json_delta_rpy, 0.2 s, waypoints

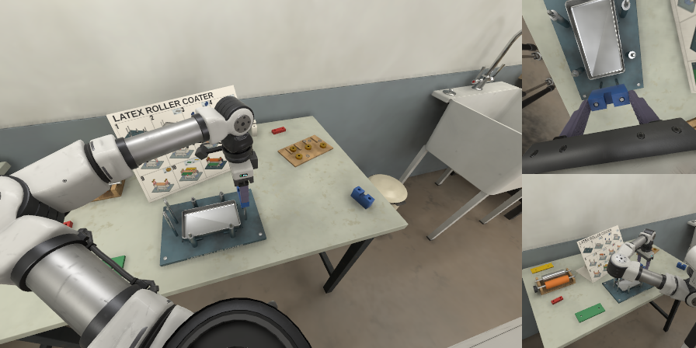R 632 -71 138, 0 -1 -100, 100 1 0, 68. Base. Head -15 45. Camera 248 -22 580, 68 -19 -71, -26 -96 0

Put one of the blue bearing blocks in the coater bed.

{"arm": {"position": {"x": -1.0, "y": 0.3, "z": -39.0}, "rotation": {"roll": -0.1, "pitch": 0.0, "yaw": 0.0}, "grip": 0.50}, "base": {"forward": -0.2, "left": 0.1, "turn_left": 0.0}}
